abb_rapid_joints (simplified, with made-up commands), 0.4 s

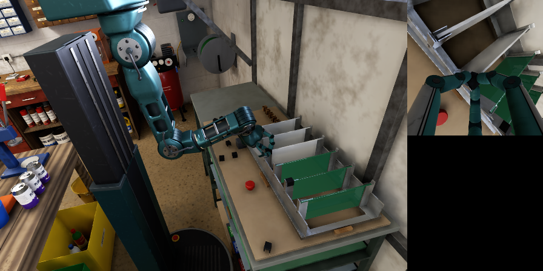R joints -3 -1 112 36 -101 49, 461 101 138, 59 13 -80, 58 -75 31, 16, tips 0 -17 152, 11 6 149, -16 10 152. Torso joints 828. Base. Camera 307 -666 766, -10 82 -57, 99 3 -14
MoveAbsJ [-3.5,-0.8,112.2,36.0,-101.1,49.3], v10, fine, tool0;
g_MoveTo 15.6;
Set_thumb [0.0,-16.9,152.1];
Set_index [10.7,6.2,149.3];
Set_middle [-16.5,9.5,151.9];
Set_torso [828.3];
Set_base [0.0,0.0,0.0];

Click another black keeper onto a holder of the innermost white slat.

MoveAbsJ [-3.5,-0.1,113.7,36.2,-103.2,50.9], v30, fine, tool0;
g_MoveTo 22.2;
Set_thumb [0.0,-20.2,151.4];
Set_index [14.4,8.6,149.3];
Set_middle [-19.4,11.0,151.2];
